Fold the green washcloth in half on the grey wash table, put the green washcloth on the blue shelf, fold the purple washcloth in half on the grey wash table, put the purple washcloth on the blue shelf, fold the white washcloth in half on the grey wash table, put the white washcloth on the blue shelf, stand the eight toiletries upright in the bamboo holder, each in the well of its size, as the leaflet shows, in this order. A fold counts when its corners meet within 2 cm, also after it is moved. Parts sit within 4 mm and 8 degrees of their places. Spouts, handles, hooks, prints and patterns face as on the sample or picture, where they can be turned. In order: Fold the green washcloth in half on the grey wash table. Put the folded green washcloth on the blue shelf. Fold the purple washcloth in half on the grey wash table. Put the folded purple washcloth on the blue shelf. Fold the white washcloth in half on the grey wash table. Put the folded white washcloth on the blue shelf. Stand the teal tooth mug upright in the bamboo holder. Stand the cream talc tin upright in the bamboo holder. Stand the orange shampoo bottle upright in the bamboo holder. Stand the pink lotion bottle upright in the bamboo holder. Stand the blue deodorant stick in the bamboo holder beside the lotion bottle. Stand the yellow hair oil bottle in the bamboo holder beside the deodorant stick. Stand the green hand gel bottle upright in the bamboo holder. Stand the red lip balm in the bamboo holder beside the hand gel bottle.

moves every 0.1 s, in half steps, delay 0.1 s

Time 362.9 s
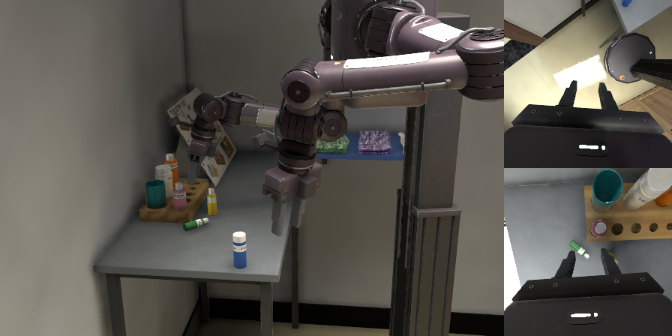C518 R455628629474597503510499600048e552594652 L511607499488598512571500570041e586525464

R541486424498488500500
R541490424498488500500
R540492426500488500500
R538496429500490500500
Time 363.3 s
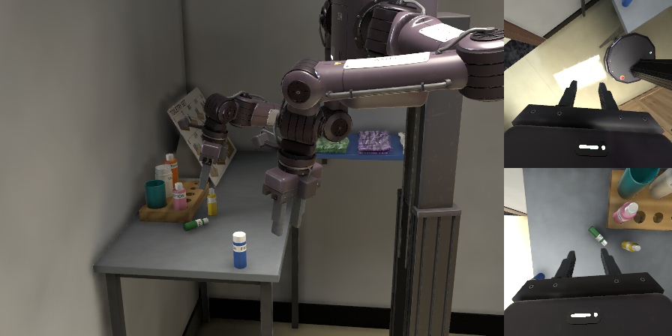C518 R462626614474597501502500600048e554594653 L511607499488598512571500570041e586525464

R539500431500490500500
R540506426500490498500
R542510420498490499500
R543514415498490500500
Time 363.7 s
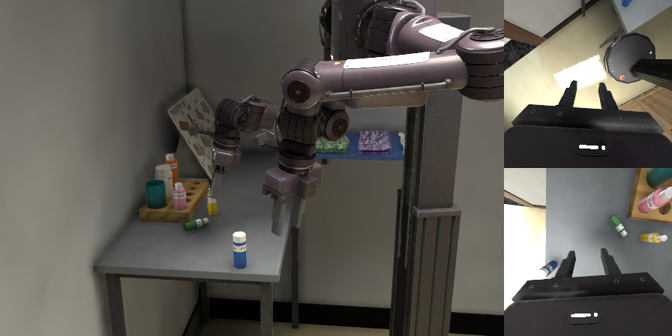C518 R472627594474597499493500600048e551594653 L511607499488598512571500570041e586525464

R543518415500488500497
R542520418500488500497
R540520420498490500500
R536520429498492500500
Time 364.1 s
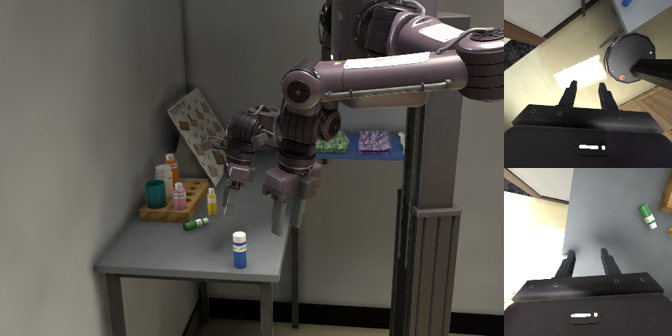C518 R480631578474597497486499599048e547594652 L511607499488598512571500570041e586525464

R531516441498492500500
R523510457
R514506474500496498500
R508504490
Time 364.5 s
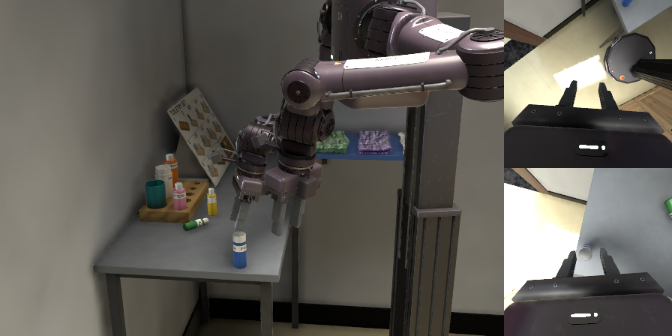C518 R485635565475597496481500598045e542593647 L511607499488598512571500570041e586525464

hold
hold
hold
hold
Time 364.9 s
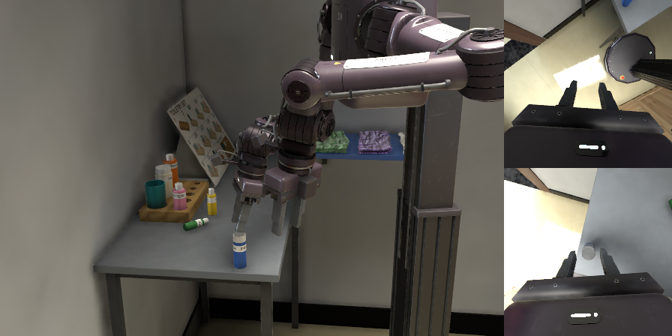C518 R486635565475597495481500598045e542593647 L511607499488598512571500570041e586525464

hold
R502506501
R502514501
R500524502
R500534502
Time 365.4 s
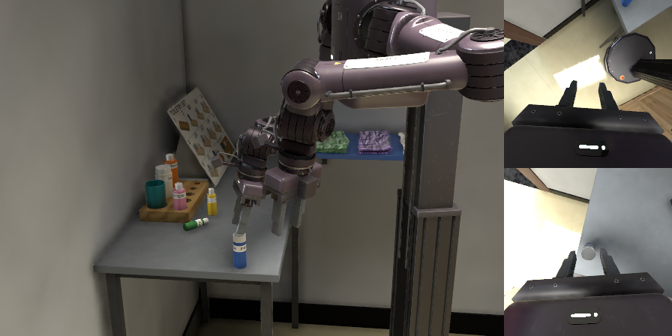C518 R486637565475597495481500598045e542593647 L511607499488598512571500570041e586525464

R502542501
R502542501
R502540501
R503536503
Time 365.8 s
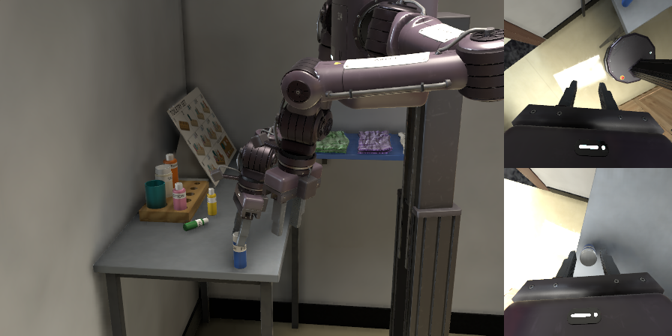C518 R486646565475597496481500598045e540592648 L511607499488598512571500570041e586525464

R503526503
R502516501
hold
R502500501
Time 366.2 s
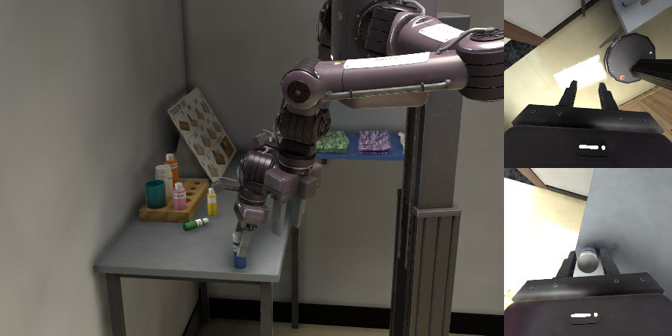C518 R486652565475597496481500598045e539592649 L511607499488598512571500570041e586525464

hold
hold
R500498502498500500493
hold
hold
